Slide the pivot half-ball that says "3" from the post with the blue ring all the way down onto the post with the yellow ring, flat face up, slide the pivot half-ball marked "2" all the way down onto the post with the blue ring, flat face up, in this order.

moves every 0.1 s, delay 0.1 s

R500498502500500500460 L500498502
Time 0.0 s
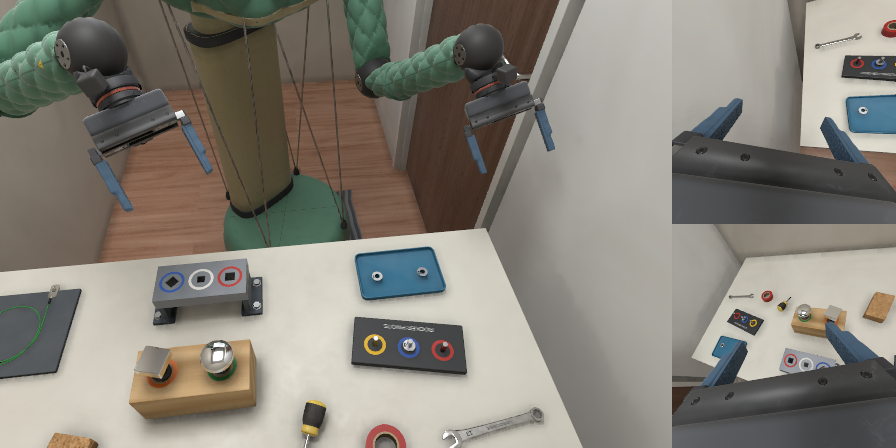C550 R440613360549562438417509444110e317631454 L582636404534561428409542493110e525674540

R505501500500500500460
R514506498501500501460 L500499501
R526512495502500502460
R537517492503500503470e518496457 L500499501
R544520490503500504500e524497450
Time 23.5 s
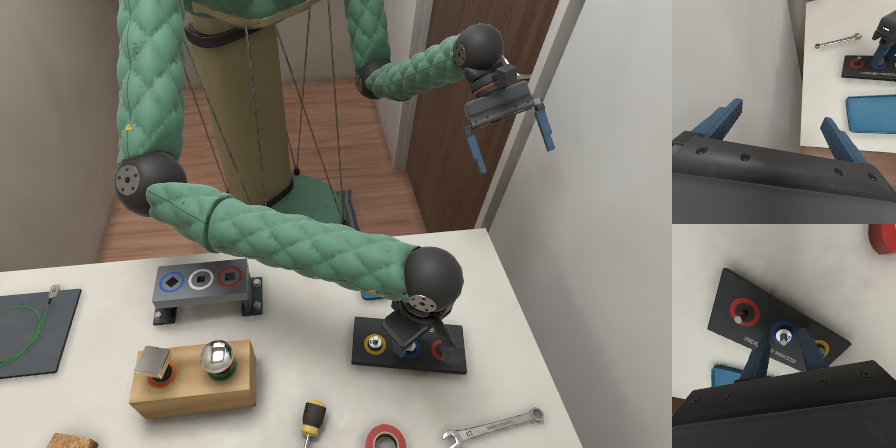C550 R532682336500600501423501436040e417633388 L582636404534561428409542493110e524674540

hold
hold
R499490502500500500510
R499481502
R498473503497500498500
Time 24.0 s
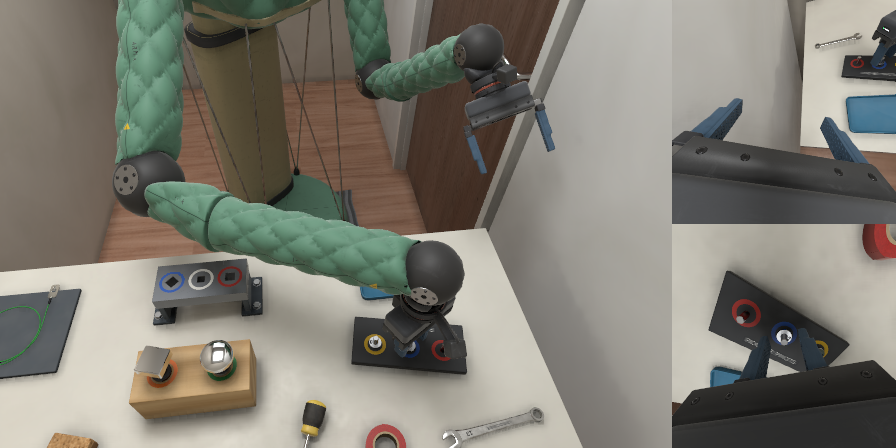C550 R532680336500600500423500436040e417633387 L582636404534561428409542493110e524674540

R496469506494500496500
R493468509491500493500
R491468511489500491500e474500503
R490468511488500490500e472501504
R492470511489500491500e475499503
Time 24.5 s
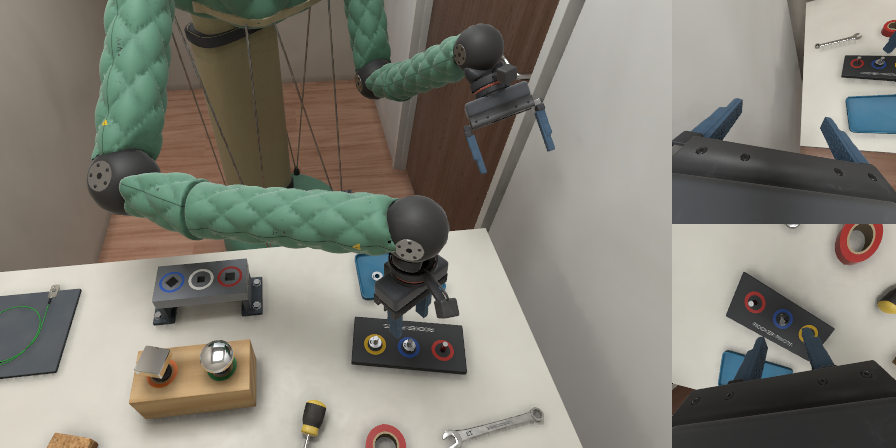C550 R529664339512598485423500436050e403631387 L582636404534561428409542493110e524674540

R494476509491500493500e482499502
R496483506494500495500
R498491504497500497500
hold
hold
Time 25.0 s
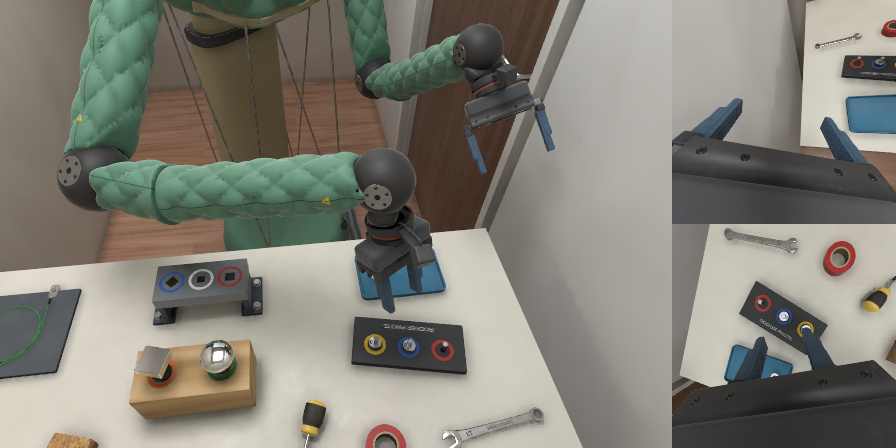C550 R527655342522594473423500437050e395630388 L582636404534561428409542493110e524674540

hold
hold
hold
hold
hold
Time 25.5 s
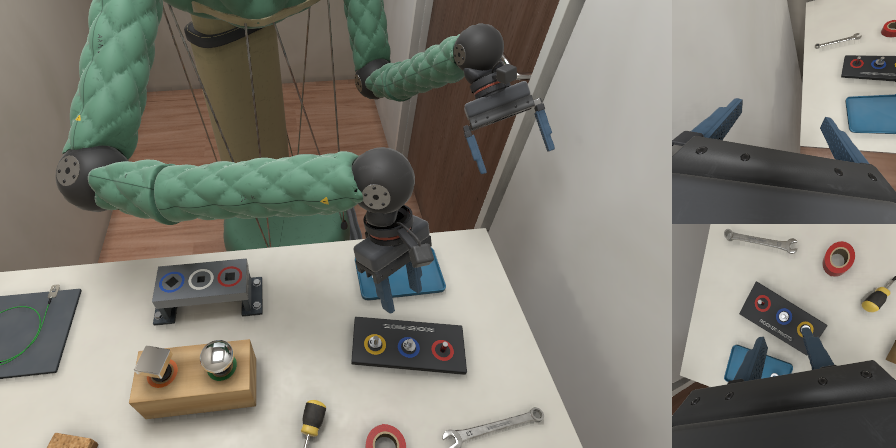C550 R526655342522594474423500437050e395630388 L582636404534561428409542493110e524674540

hold
hold
hold
hold
hold
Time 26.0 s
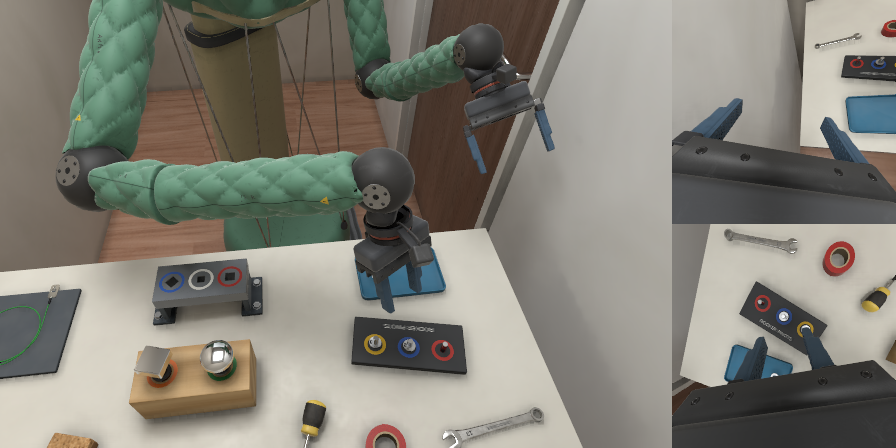C550 R526655342522594474423500437050e395630388 L582636404534561428409542493110e524674540

done
